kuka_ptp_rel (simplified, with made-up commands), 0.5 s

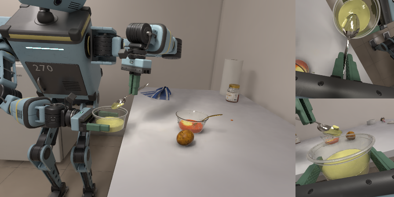R joints 76 -16 -69 60 -63 18 -84, 458 352 792, 11 99 0, 99 -11 0, 103. L joints 129 90 -82 124 97 -94 -8, 391 423 888, 8 -6 -100, -68 -73 -1, 7. Torso joints 297. Camera 1107 474 1074, -96 1 -28, -1 100 5

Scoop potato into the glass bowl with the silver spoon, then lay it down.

R: PTP_REL {A1 0.07, A2 0.05, A3 -0.15, A4 0.15, A5 -0.06, A6 -0.16, A7 0.18}
R: GRIP(97.2)
L: PTP_REL {A1 1.63, A2 -15.36, A3 -7.58, A4 -6.04, A5 -2.81, A6 -13.27, A7 6.97}
L: GRIP(0.3)
